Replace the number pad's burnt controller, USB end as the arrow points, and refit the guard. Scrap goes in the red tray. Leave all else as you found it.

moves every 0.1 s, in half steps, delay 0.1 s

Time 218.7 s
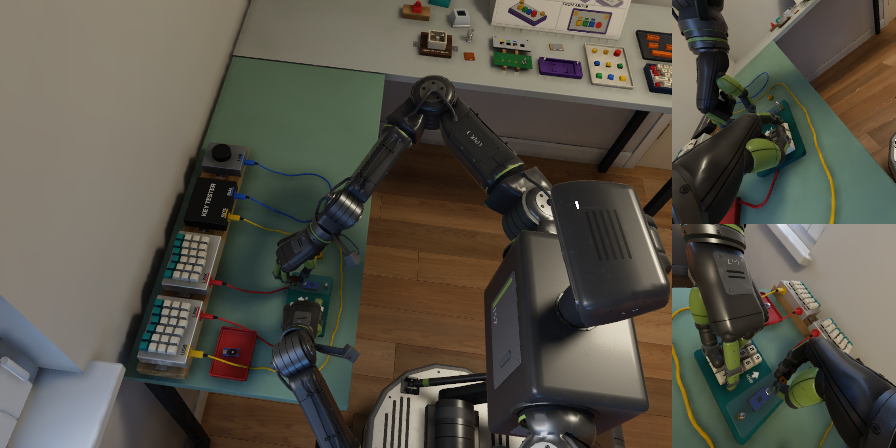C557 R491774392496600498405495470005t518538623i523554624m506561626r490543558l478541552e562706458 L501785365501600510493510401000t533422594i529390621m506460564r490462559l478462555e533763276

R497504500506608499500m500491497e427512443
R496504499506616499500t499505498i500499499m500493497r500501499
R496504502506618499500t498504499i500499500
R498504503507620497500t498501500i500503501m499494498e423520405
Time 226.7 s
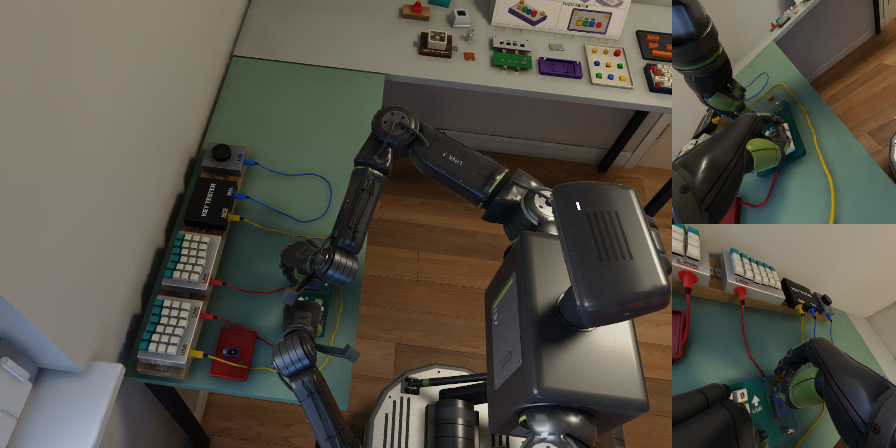C557 R491774393497600504442495582005t515537623i524560625m506554624r490543556l478542551e541706438 L501785364501600510493510401000t533422594i528390621m506460564r490462559l478462555e533764277

R495504497503616500500t507511496m500500499e454472403
R496502499504584501500t505506499i498493498m500502501e472464429
R499502502503538500500t506506498i497492497m501500500
R500502503t507509497i496490496m500496498
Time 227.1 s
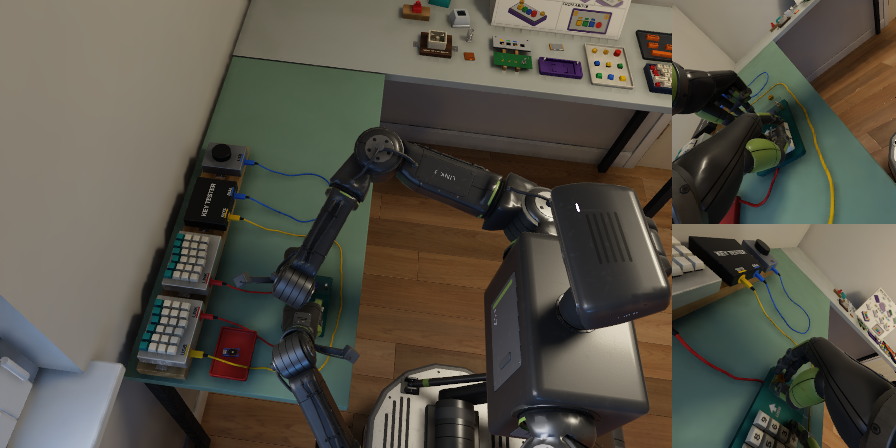C557 R490774391500600506508495600006t515538623i526560626m505558625r490543556l478542551e532702420 L501785364501600510493510401000t533422594i529389621m506460564r490462559l478462555e533764277

Rt500509497i497493498m500494497
Ri498495499
Rt498504499i500498500m500498500 Li497520505
R500502503t501500500i501501500m500502501
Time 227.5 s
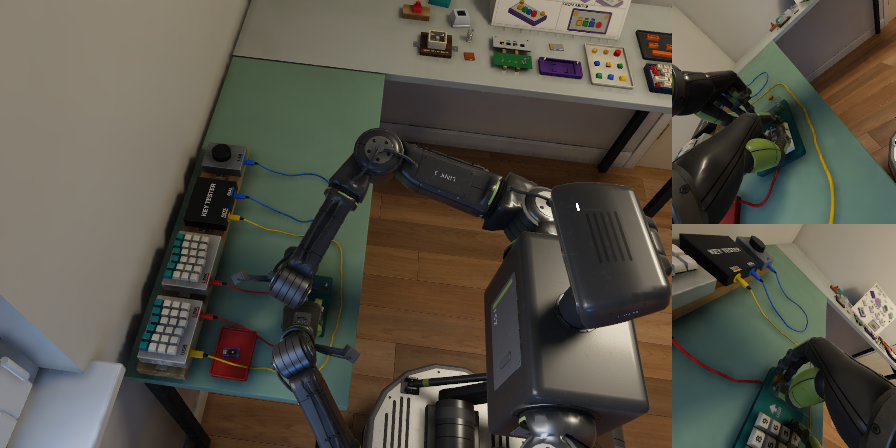C557 R491774392500600506509494599006t517537623i525559625m505558625r490543556l478542551e531702419 L501785364501600510493510401000t533422594i529389621m506460564r490462559l478462555e533764277

Rt501498500i501503500m500504501 Li497521505
Rt500496500i501505500m500506500
hold
Rt500497500i500504500
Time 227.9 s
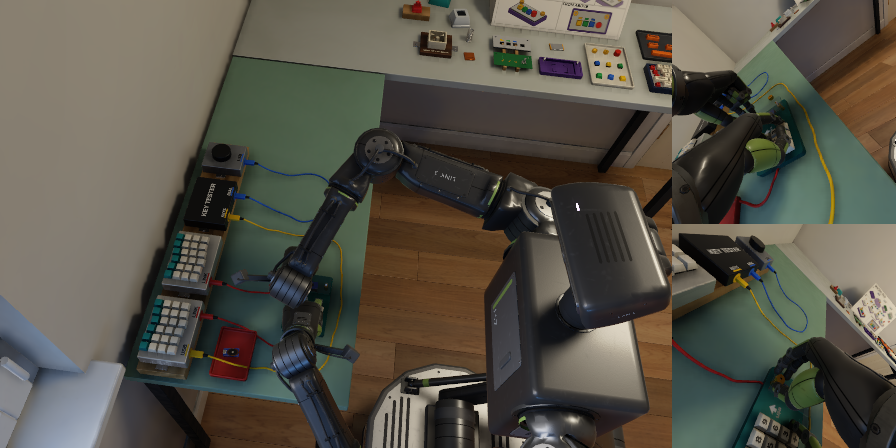C557 R491774392500600506509494599012t517535623i526562625m505562625r490543556l478542551e531702419 L501785364501600510493510401000t533422594i529390621m506460564r490462559l478462555e533764277

Rt500497500i500503500
R500502500500498500500
R502500501500464500500
R503496500498416499500t501498501e521468540 Li497521505
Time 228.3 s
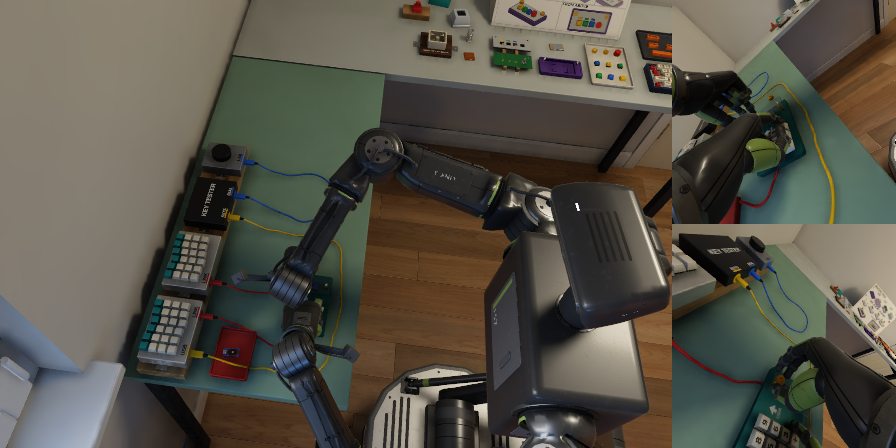C557 R490774392500600506506494600016t517533623i526565625m505564625r490543556l478542551e531702419 L501785364501600510493510401000t533422594i529390621m506460564r490462559l478462555e533764277

R504494501498388499500t500498501
R506492502497384500500i500499500e547462575 Li496521505
R506494502497384500500t499499500i499499500r500498504l500499504e557472582
R506496499497382500500t498499500m501501500l500499503
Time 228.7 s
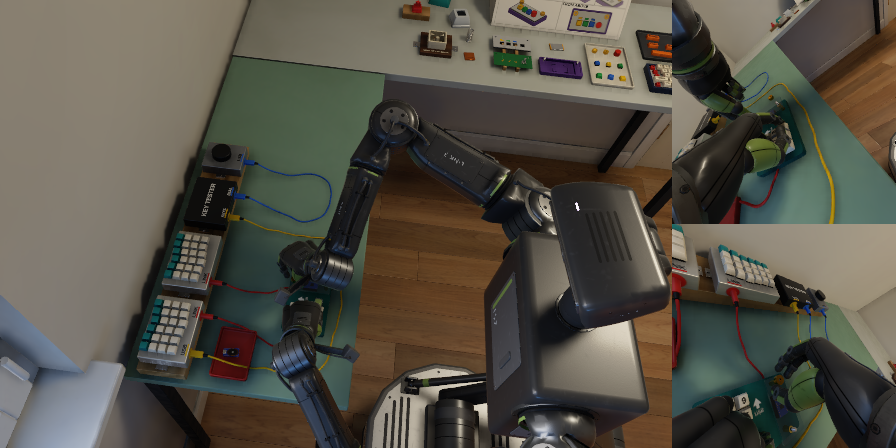C557 R491773392497600504432495573019t517531624i526565625m505564625r490543556l478542551e538695431 L501785364501600510493510401000t533422594i529390621m506460564r490462559l478462555e533764277

R504498498494384501500t498498500i498500500r500498507l501498506e579514599
R502498501494388501500l500500503
R500496503496402502500l500500503 Li497522505
R499496502498422503500r500500502l500500502
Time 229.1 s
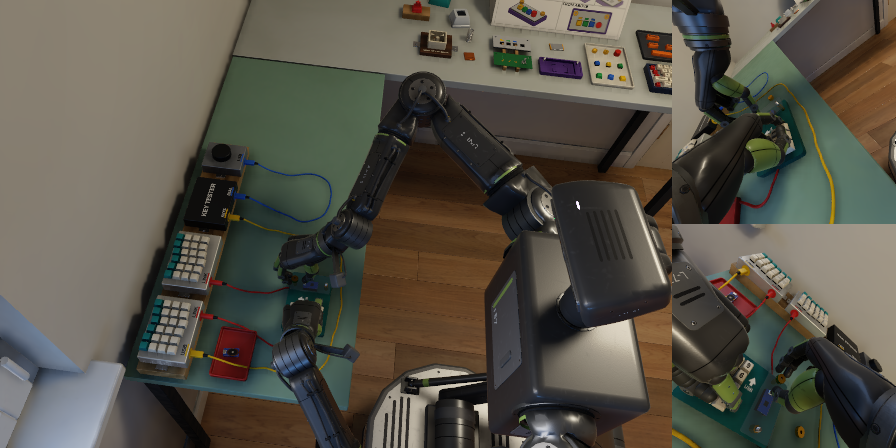C557 R492773392496600501400496497021t516530624i524565625m506565625r490541563l478540556e554695451 L501785365501600510493510401000t533422594i529390621m506460564r490462559l478462555e533763277

R497498500497434500500r500500502e523478512 Li497521505
R497498500497438500500
R497496500498448503500
R496496502498458503500l501499501e497480490
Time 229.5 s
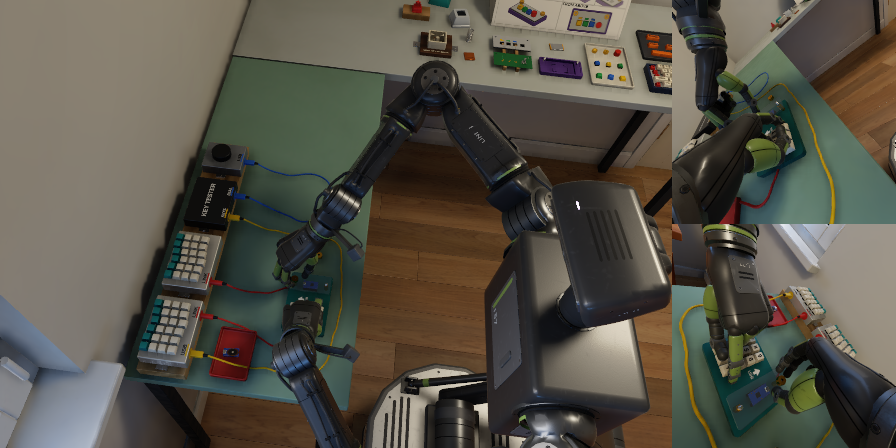C557 R492773393496600498416495446021t516529624i524565625m506565625r490541565l478540558e560689454 L501785365501600510493510401000t533422594i529390621m506460564r490462559l478462555e533763277

R494498501499464502500e501514506 Li497521505
R496500499500464500500r500499501
R500500500500464500500e510566524
R502498501500464500500
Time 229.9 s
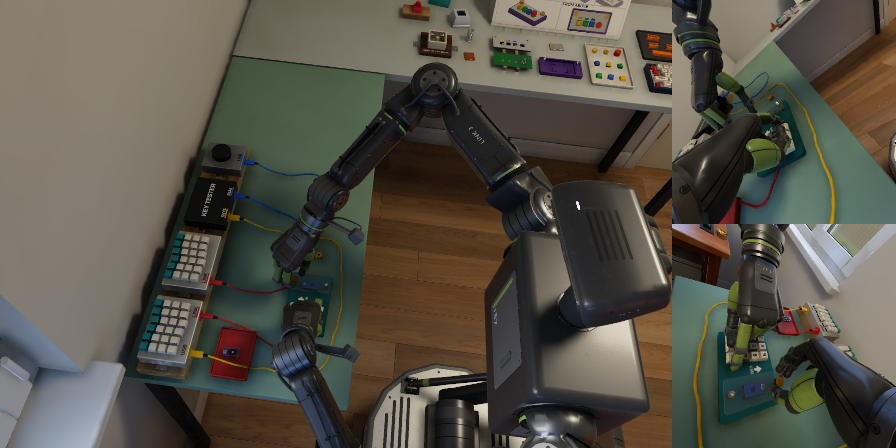C557 R491773393497600497431495428021t516529624i524565625m506565625r490540566l479539559e560693455 L501785365501600510493510401000t533422594i529390621m506460564r490462559l478462555e533763277

R500500503502456501500
R497500500500440503500
R498500499499428502500 Li497520505
R498498499498418499500
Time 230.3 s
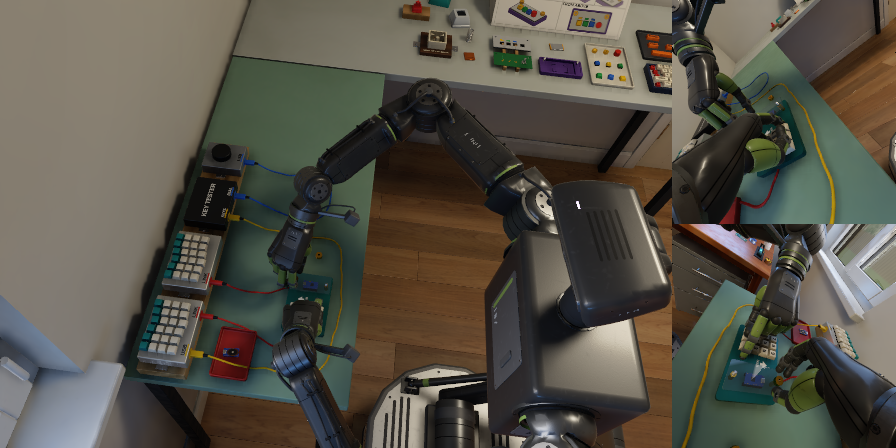C557 R491773393498600496463496407021t516529624i524565625m506565625r490540566l479539559e560705457 L501785365501600510493510401000t533422594i529391621m506460564r490462559l478462555e533763277

R497500498500400500500e432524444
R497500498499388502500
R497500498499382502500
R498502499500380500500e421510390
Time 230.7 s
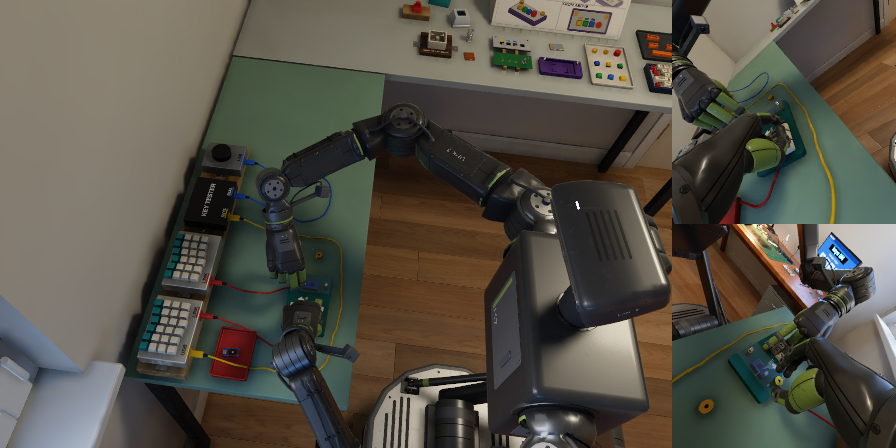C557 R491773393502600495537495407021t516529624i524565625m506565625r490540566l479539559e547712446 L501785365501600510493510401000t533422594i529390622m506460564r490462559l478462555e533763277

R498504499502382501500
R498506499502382501500 Li496520505
R498508499502380501500e459494399
R498504499503398502500t499503500i500496500m500495500
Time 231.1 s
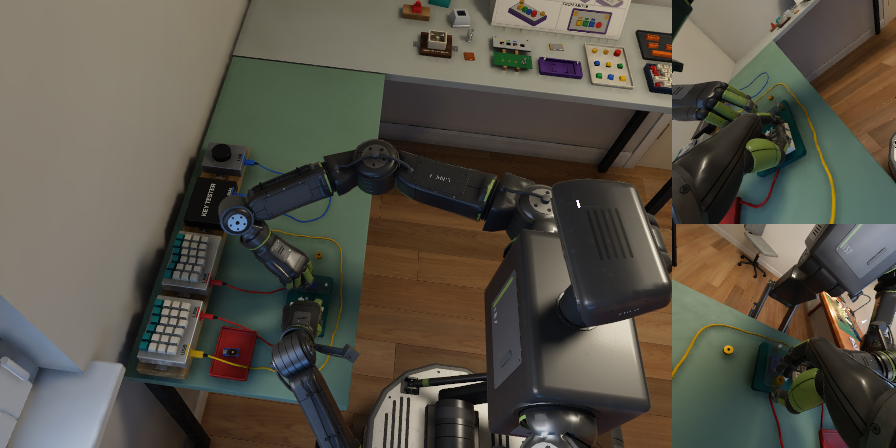C557 R491774392505600497595494470021t516529624i524565625m506565625r490540566l479539559e532715423 L501785364501600510493510401000t533422594i529390621m506460564r490462559l478462555e534763277

R499498502504444501500
Ri500495500m500495500
Rt500503501i500496500m500496500
hold
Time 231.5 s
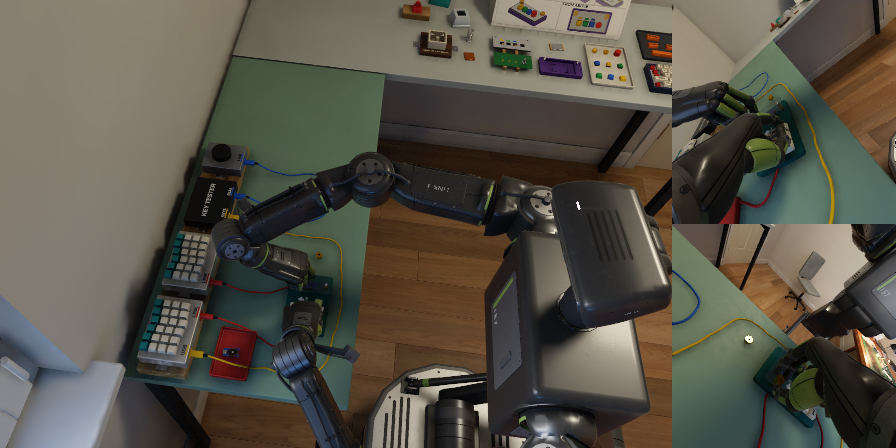C557 R491774393506600500600494505013t515532624i524560625m506560625r490540566l479539559e529713414 L501785364501600510493510401000t533422594i528390621m506460564r490462559l478462555e534763277

Rt500503500m500500499
Rt501504498i499497499m500497498
Rt501510496i499494498m500494497r500500497l500501498
Rt501512495i499493497m499492497l501500497
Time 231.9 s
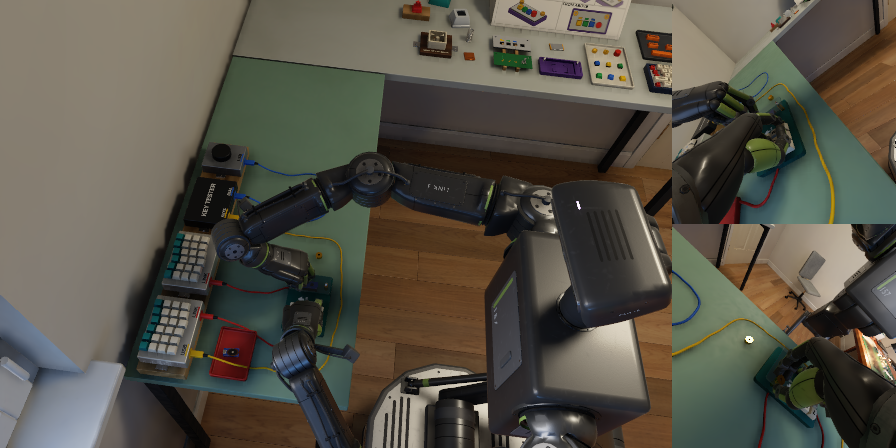C557 R490774393506600501600494505010t515534624i524559625m506559625r490540566l479539559e529713414 L501785364501600510493510401000t533422594i528390621m506460564r490462559l478462555e534763277

Rt501508497i499494498m499494498r500500497
R500500503500518500500r500500497l501501498 Li497521505
R500498503502564501500r500500497l501500498
R500498503502602501500t501509497l500500498e526508570
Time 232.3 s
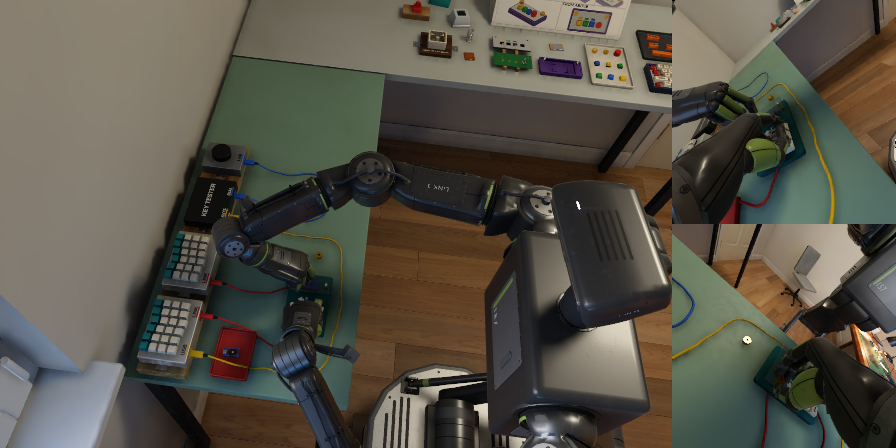C557 R490775393505600500600495493008t515535623i524558625m506558625r490540562l479540556e529714414 L501785364501600510493510401000t533422594i528390621m506460564r490462559l478462555e534763277

R502500504500616500500t501510497i499494498m500495498r500500497l500500498
R503498502500618500500t502511496i498493497m500494497l500500498e559496611 Li497521504
R504498501500618500500t502512496m500493497r500501497l500501498
R504498501500618500500l500501498e578488607
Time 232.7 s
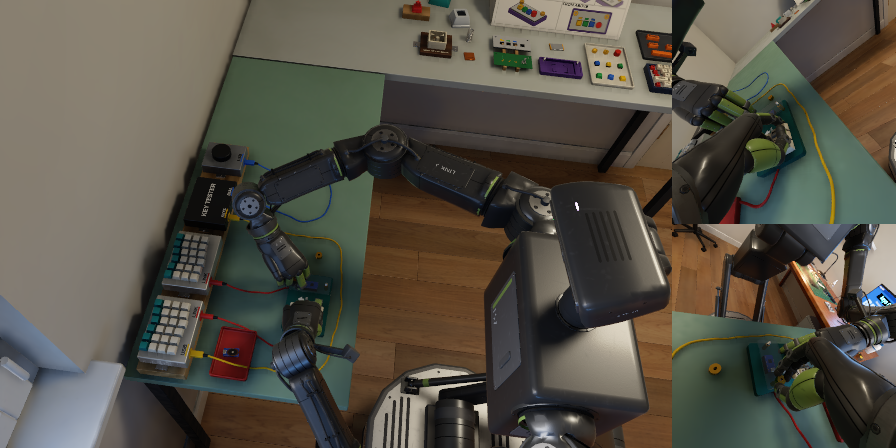C557 R491775393503600498560496420007t514536623i524557625m506558625r490540559l479540553e537714433 L501785365501600510493510401000t533422594i529391621m506460564r490462559l478462555e533764277

R504498501500620500500t504512496 Li497520504
R504496498500612500500t508512496r500501499l500501499e582474578 Le497498505
R506496499499596502500
R506496499499584502500t512510497i499492497m500496498r500501499l500501499e550458536 Li497521505
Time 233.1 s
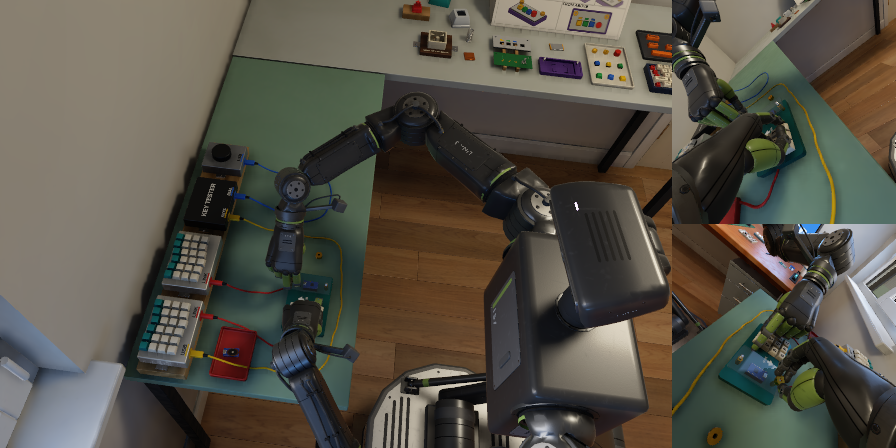C557 R491775393499600497481497402004t509538622i523558625m506555624r490541557l478541551e554711453 L501785365501600510493510401000t533422594i529391621m506460564r490462559l478462555e533764277

R507498497500574500500
R506496495498558499500
R506498495498548499500t510510497i497491497r499502499
R507498493500544500500e499456492
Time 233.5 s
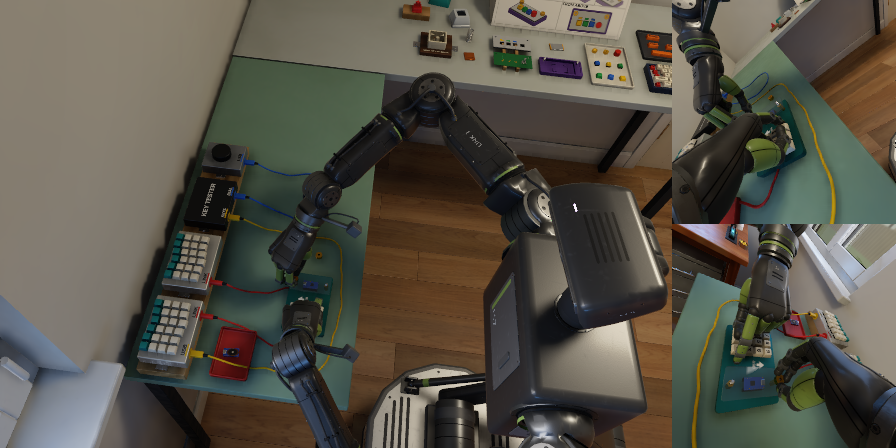C557 R491775393497600497436495423004t511538622i524558625m506556624r490542556l478542551e561702457 L501785365501600510493510401000t533422594i529391621m506460564r490462559l478462555e533764277

R509498491501542498500e501478498
R509498491501542498500t511510497i498490496e504508505
R509500491501550498500e503532507
R509500491501562498500e497536505 Li496520505
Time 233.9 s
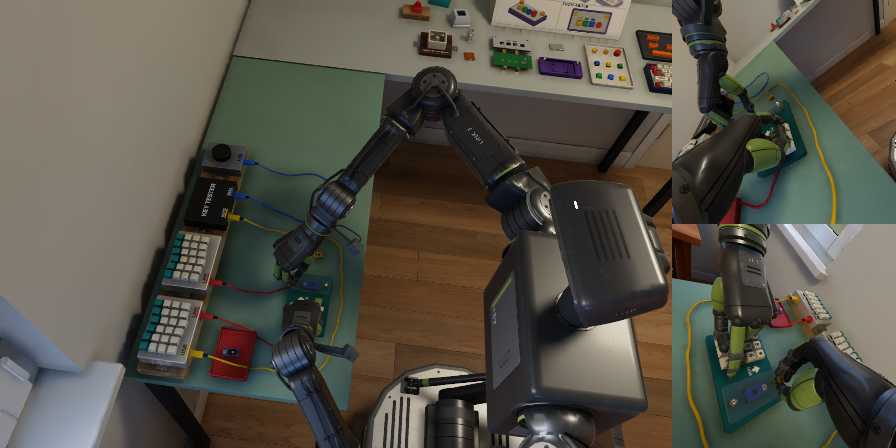C557 R491775393496600498412496454006t515537623i523558625m506558625r490543555l478542551e562699458 L501785365501600510493510401000t533422594i529391621m506460564r490462559l478462555e533764276

R506500492503570500500i498491497m500493497e480526490
R503502492503582500500t504510497m500491496e460518474
R502502497504600498500t498507498i499493498m500489495e439516454
R501502498504614498500i499495498
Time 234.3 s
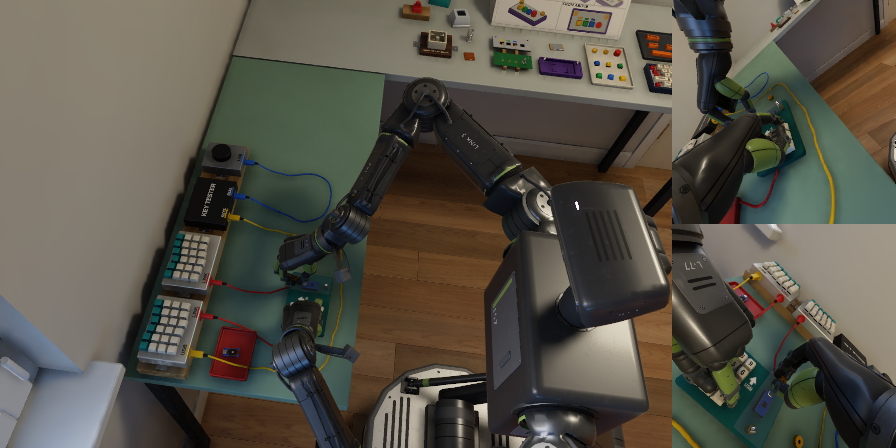C557 R491774392495600500401495514002t521541622i523554624m506561626r490543555l478542551e554704452 L501785364501600510493510401000t533422594i529390621m506460564r490462559l478462555e533763276

R502502501506618499500t496505498m499487494e415514412
R503502502506618499500i500498499m499488495
R505504503505620496500t498510496m498489495e433524408
R509504504503620495500m498488495e443498405
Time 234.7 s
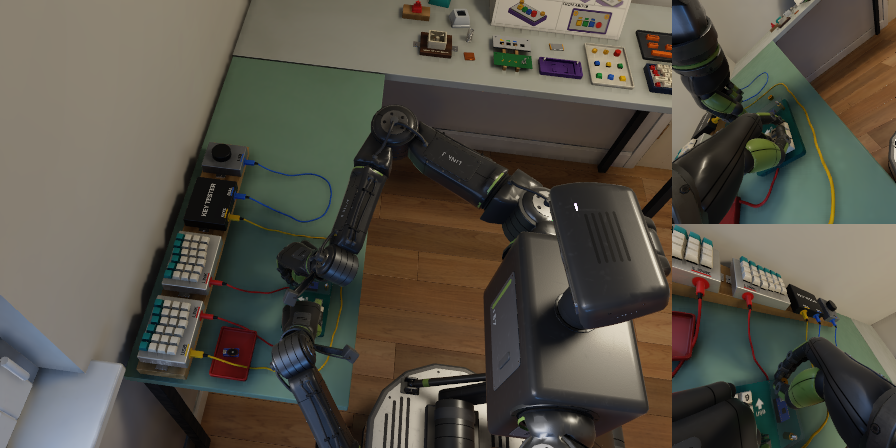C557 R489774392495600503438494579003t518540622i522552623m508563627r490543555l478542551e541706439 L501785364501600510493510401000t533422594i530389621m506460564r490462559l478462555e533763277

R512504504503620495500e452468402
R513504502503594495500t500507498m498486495e469470423 Li493521506
R515502496503546495500i499497499 Li493521506
Ri499496499
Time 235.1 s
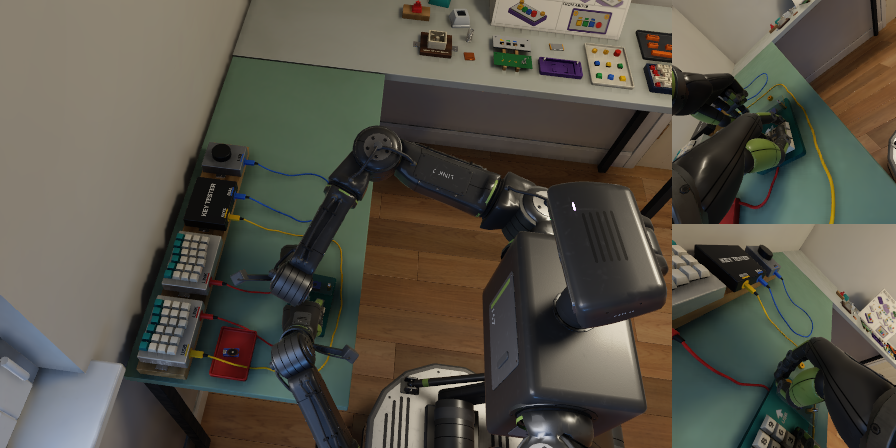C557 R488774393498600506507494600000t516545621i523554624m509563627r490543555l478542551e532702421 L501785364501599510492510401000t533422594i532390621m506460564r490462559l478462555e533764276

R518504496499502494500t499491504i500504502m498494498r500497511l501497509 Li492521505
Rt499491503m498493497 Li492521505
R511502495m497492496 Li492521505
R507500497m496491496r500500502l500500502 Li492520505
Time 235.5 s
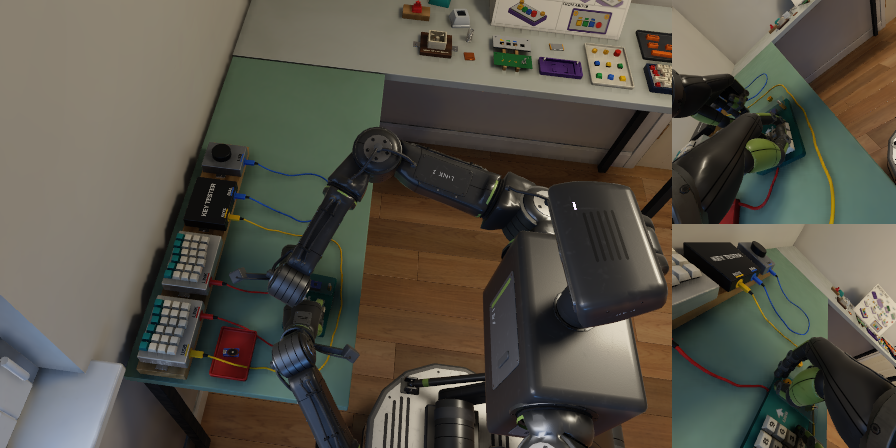C557 R489774393498600506509494599008t515538624i523557625m510564628r490540565l479539559e531702420 L501785365501600510492510401000t533422594i531390622m506460564r490462559l478462555e533764276

Rm496489495 Li492520505
R510498497m497489495 Li492519505
R501498498500500500500m497488495 L501498498500500500500i491519504
Rm497487494
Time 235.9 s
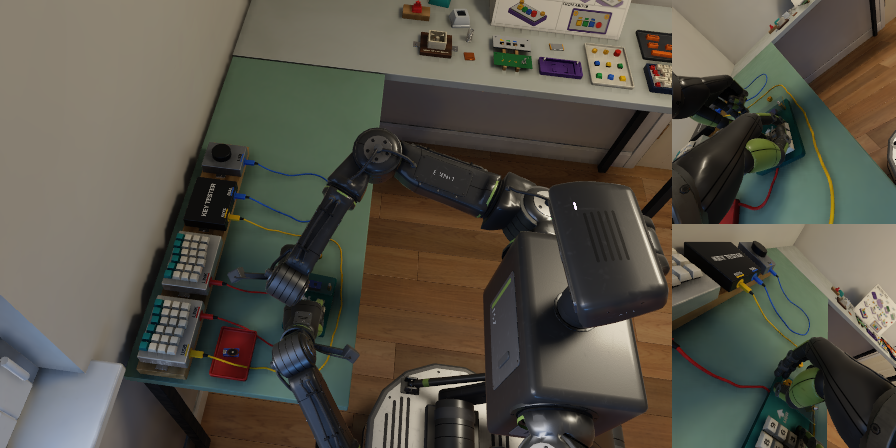C557 R488774393499600506509494599009t515536624i523558626m508563627r490540566l478539559e531702420 L501785365502599510491510401000t533422594i529391622m506460564r490462559l478462555e533764277

Li494518503
hold
R504498498m499496498 L498506496i497511502
Rt500498501i500502500m500498499 Li497510501
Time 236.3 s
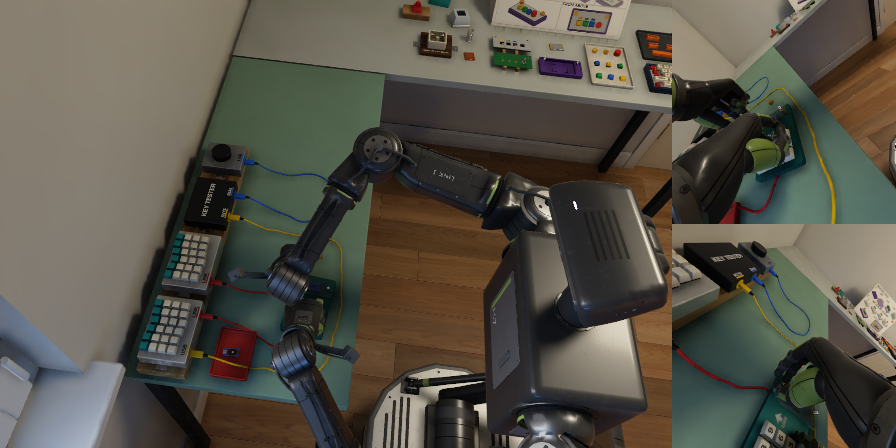C557 R488774393498600506509494599005t515536624i523558626m505555624r490540566l478539559e531702420 L502784365502599512491512401000t533422594i524401625m506460564r490462559l478462555e534764276

R502492497500500497500t500498500m500499499 Li498508501
R502482497499500494500t500497500i500503500m500501499 Li498506501
R506476495t500493500i500507500m500508500 Li499505501
R513480495m500510500e503480500 Li499503501
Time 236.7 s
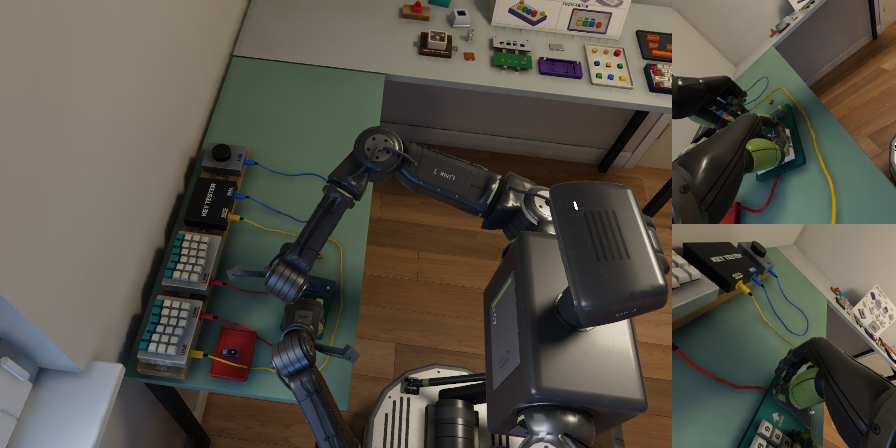C557 R489771393500600505509495599012t515532624i523561626m505557623r490540566l478539559e532701420 L502784365502599512491512401000t533422594i525400624m506460564r490462559l478462555e533764277

R519488494m501509502e502476497 Li500502500
R520494492e502480497 Li500502500
R515498496e501488496 Li501501500
R507498497e500498497 Li501499500
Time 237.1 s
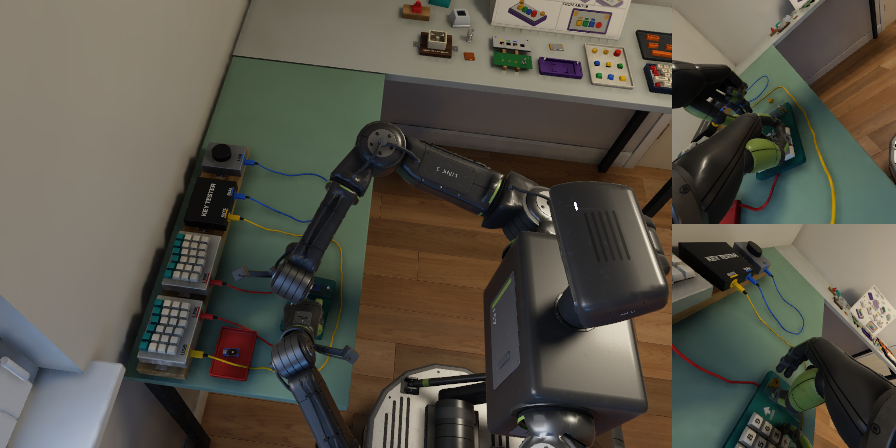C557 R492770391500600505509495599023t515528624i523566626m506566625r490540566l478539559e532697419 L501784365502599511491511401000t533422594i526398624m506460564r490462559l478462555e533764276

Li501497500
Li501497499
R502498501
Li501497499
Li501496499
R504498501 Li501494498
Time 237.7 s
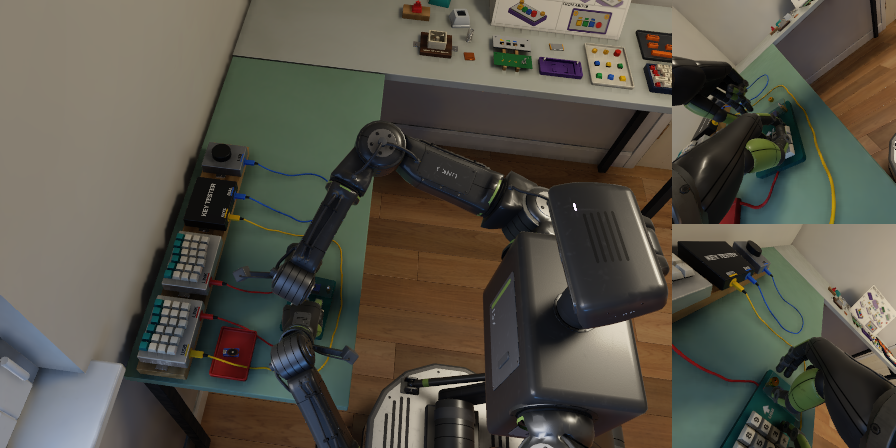C557 R492770391501600505509495599023t515528625i523566626m506566625r490540566l478539559e532697419 L501785364502599511492511401000t533422594i528395623m506460564r490462559l478462555e533764276

hold
Li501494498
hold
Li501496499
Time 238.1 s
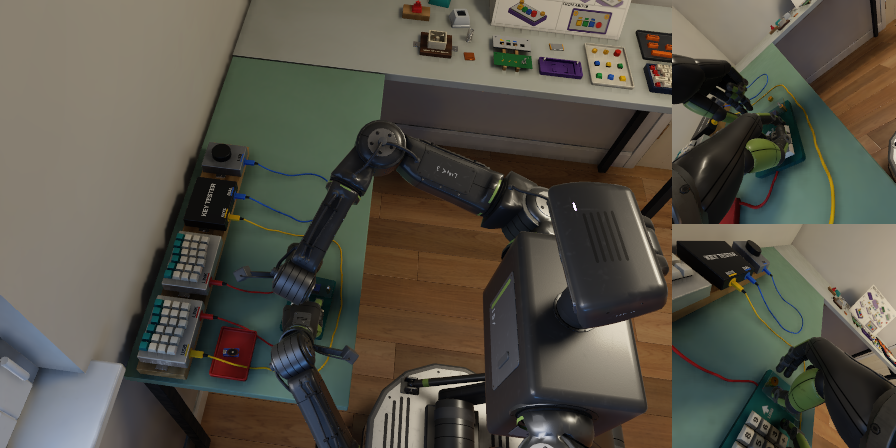C557 R492770391501600505509495599023t515528625i523566626m506566625r490540566l478539559e532697420 L501785364502599510492510401000t533422594i529390621m506460564r490462559l478462555e533764276

R502498501500488500500t500501500i500499500m500499500
R502498501498448499500 Li500499499
R503498502497410500500e526472546
R506498502497396500500
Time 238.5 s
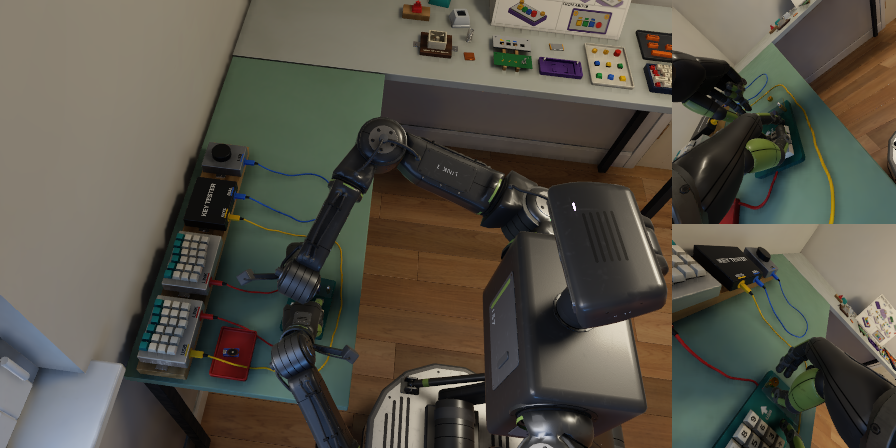C557 R492770392500600505492495600022t515528625i523565626m506565625r490540566l478539559e533696422 L501785364502599510492510401000t533422594i529387620m506460564r490462559l478462555e533764277

R507498500497394500500 L501492498497502500500i500501501
R506498499497392500500e555484578 L495472497490510503500
R506498499496394502500 L492458497488514503500i500502501
R506498499494394501500 L495470497490510503500
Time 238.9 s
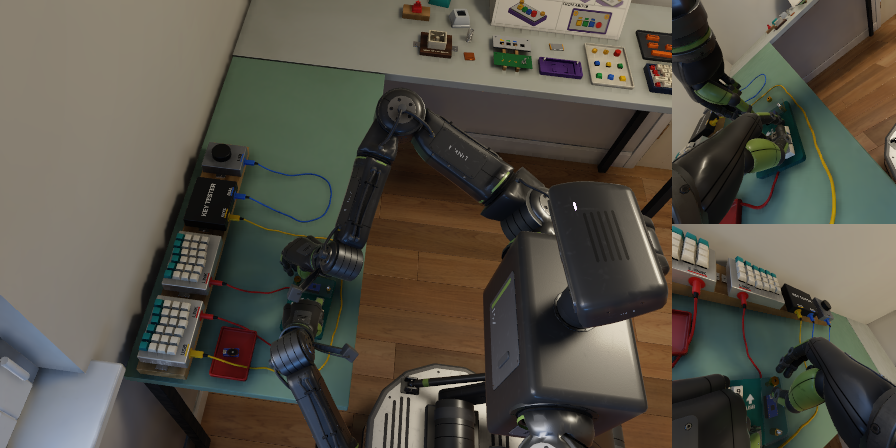C557 R493770392497600504423495564021t515529625i523565626m506565625r490540566l478539559e543690437 L501783364501600507489507401000t533422594i529388621m506460564r490462559l478462555e531762278

R504496501496396502500e577524585 L500494497
R502494501496402502500 L501514498500500500500i500501500
R502498501496412502500 L500526497
R498504499496442502500 L499528494
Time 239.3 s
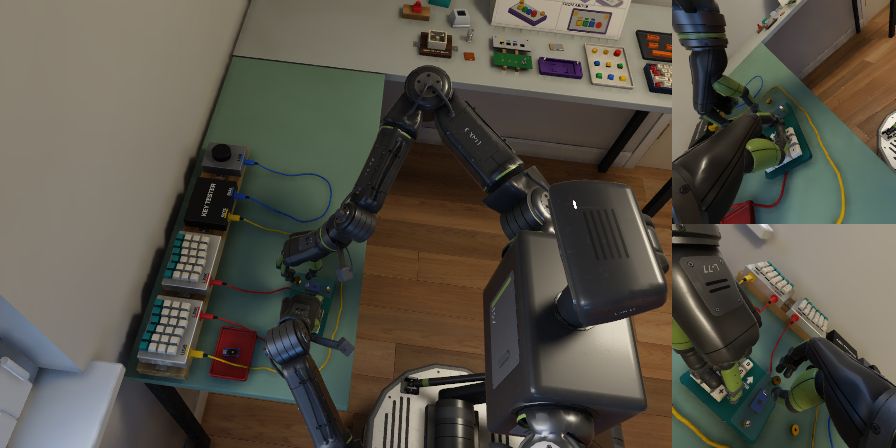C557 R493770392496600500400496492021t515529625i523565626m506565625r490540566l478539559e559693454 L500781364500600503484503401000t533422594i529390621m506460564r490462559l478462555e529759279

R498512499 L501524496
R498516499499496502500 L502524494
R500516500e498526503 L502534494
R502512501e501526506 L502532497i499502501
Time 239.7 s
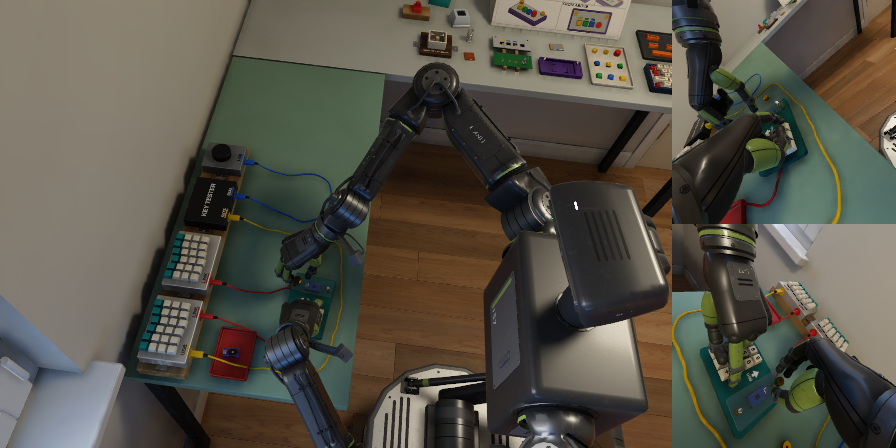C557 R493773392495600498406495466021t515529625i523565626m506565625r490540566l478539559e562696457 L499785363500600506484506401000t533422594i530387620m506460564r490462559l478462555e531761278

R500508503e499520502 L504530498i498504503
Re500510503 Li498506503
Li498507504
Rm501500500 Li498507503
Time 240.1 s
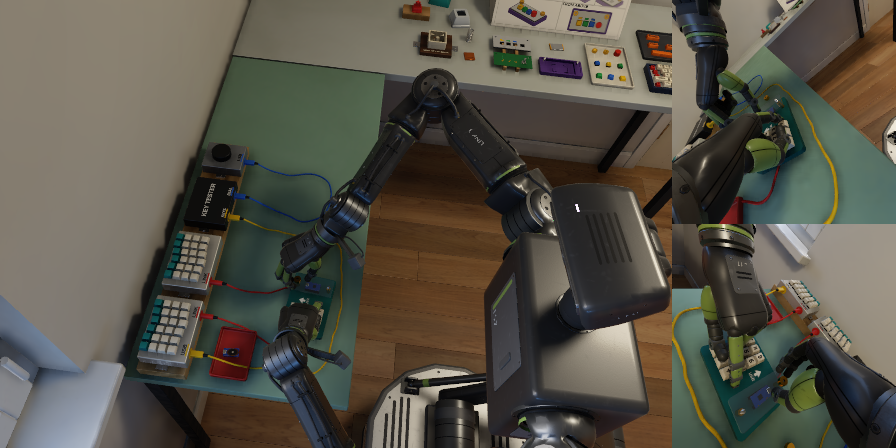C557 R493774392495600498406495466021t515529625i523565626m506565625r490540566l478539559e562699457 L499786363501600509484509402000t533422594i530384619m506460564r490462559l478462555e532762277

Li498508503
Li498508504
Rm500499500 Li497509504
Li497510504
R499500502 Li497512504
hold
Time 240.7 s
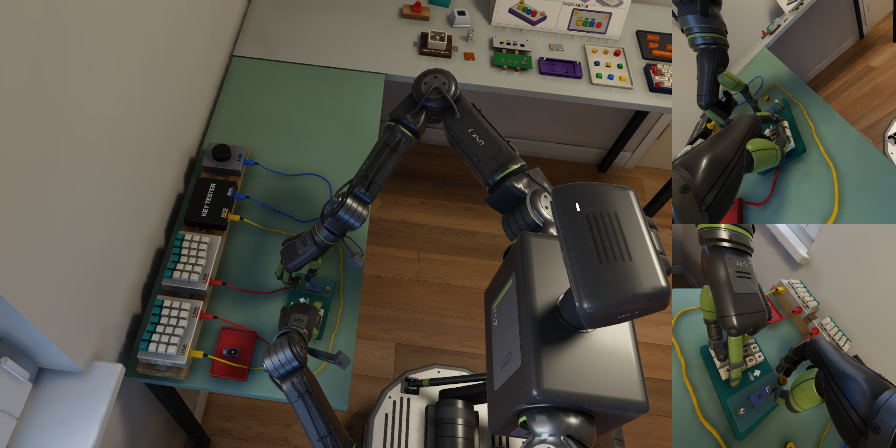C557 R493774392495600498406495466022t515529625i523565626m507565625r490540566l478539559e562699458 L499786363501600509484509402000t533422594i529386620m506460564r490462559l478462555e532762277

Li497512504
Li497513505
hold
R500500503m499500500 Li497514505
R499500504
R498500506t500505500i500495500m500495500
Li497515505
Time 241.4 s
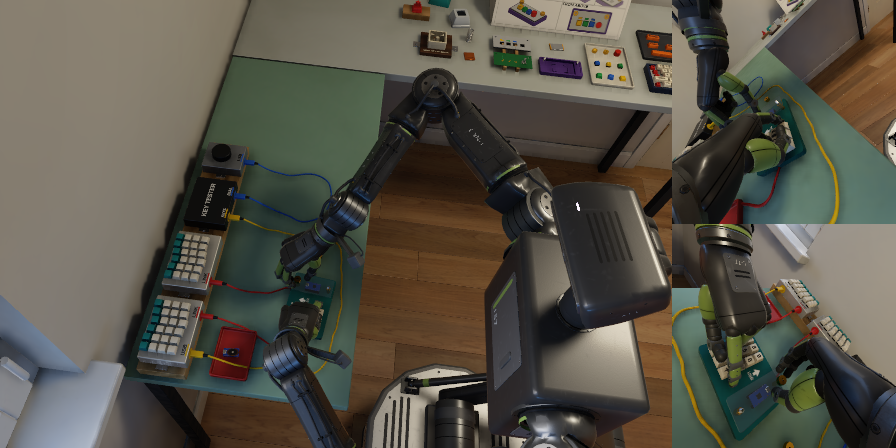C557 R493774392495600498406495466021t515529624i523565626m506565625r490540566l478539559e562699458 L499785363501600510484510402000t533422594i529387620m506460564r490462559l478462555e532762277

R499500502t500505500i500494500m500495500 Li497516505
Rt500502499i500499499m500499499
Rt500505498i500497499m500497498r500500499l500501499 Li497517505
Rt501511496i499495498m500495497r500500497l501500497
Rt501512496i499494498m500493497l501501497 Li497517505
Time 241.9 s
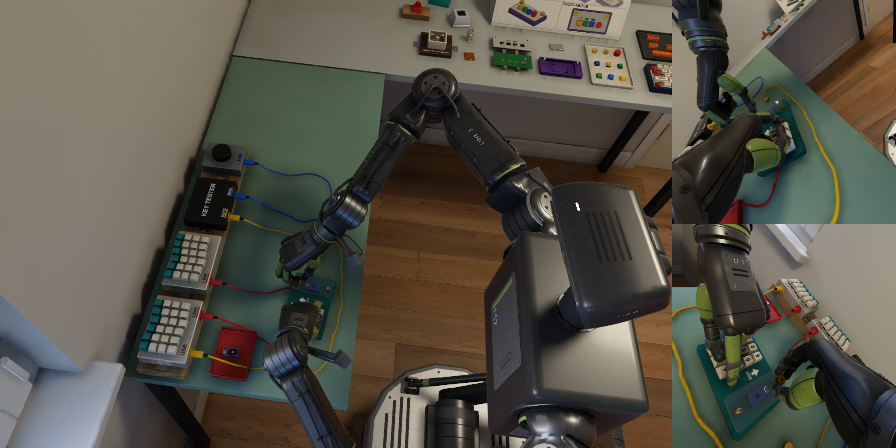C557 R492774393495600498406495466011t516535624i523560625m506561625r490540566l478539559e562699458 L499785364501600510484510402000t533422594i529388620m506460564r490462559l478462555e532762277

Rr500500497 Li497518505
R501498498501516498500i499494498m499493498r500500497l501501498e496516499
R501500498502554497500l500500498 Li497518505
R501500498504588498500r500500497l500500498 Li497518505
